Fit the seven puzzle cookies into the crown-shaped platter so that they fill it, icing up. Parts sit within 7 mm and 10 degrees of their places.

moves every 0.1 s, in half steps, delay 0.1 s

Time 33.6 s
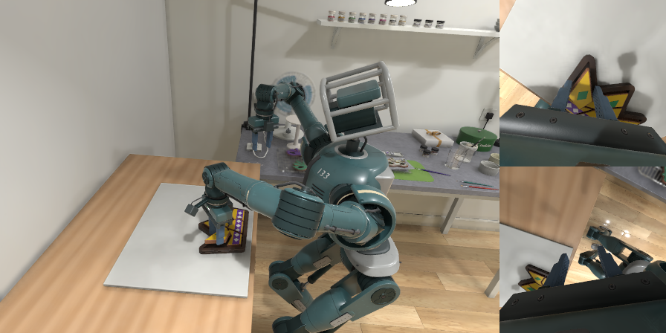C529 R521636528501600500586499552054e555598592 L486665428500600500450500586040e530593370

hold
L500508500
L500516500
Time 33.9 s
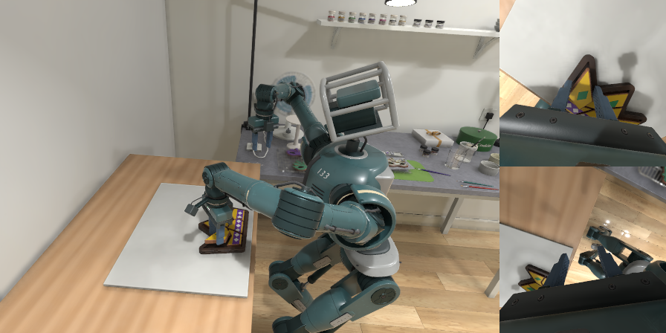C529 R521636528501600500586499552054e555598592 L486665428500600500450500587040e530593370

L500520500
L500520500
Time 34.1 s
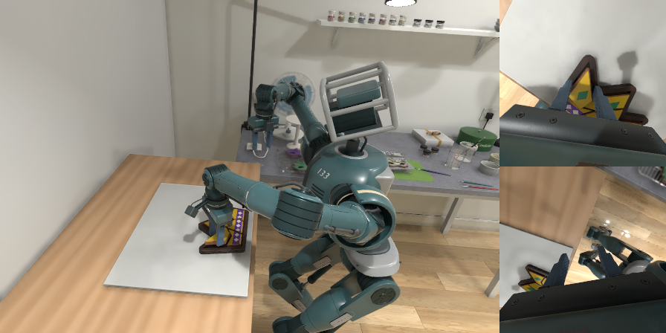C529 R521636528501600500586499552054e555598592 L486667428500600500450500587040e529594370

L500516500
L501510502
